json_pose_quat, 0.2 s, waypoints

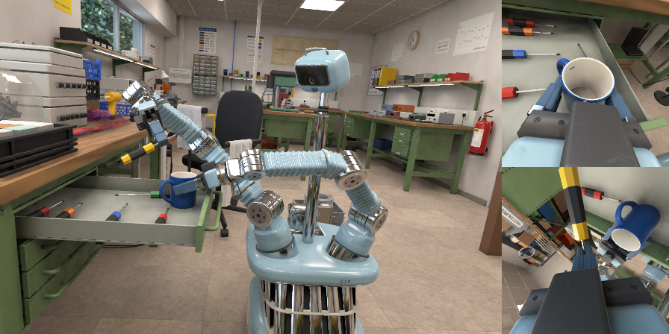R 318 -546 199, 67 50 -55, -66 7 -75, 3. L 296 -482 61, -25 -88 -41, -96 28 0, 77. Camera 1245 -346 344, -97 6 -22, 4 100 8
{"right": {"position": [0.318, -0.546, 0.199], "rotation": [0.463, -0.674, 0.564, -0.112], "gripper": 0.003}, "left": {"position": [0.296, -0.482, 0.061], "rotation": [0.435, 0.505, -0.671, 0.326], "gripper": 0.077}}

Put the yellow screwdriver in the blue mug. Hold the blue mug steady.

{"right": {"position": [0.313, -0.533, 0.213], "rotation": [0.508, -0.580, 0.634, -0.053], "gripper": 0.000}, "left": {"rotation": [0.435, 0.504, -0.671, 0.326], "gripper": 0.067}}
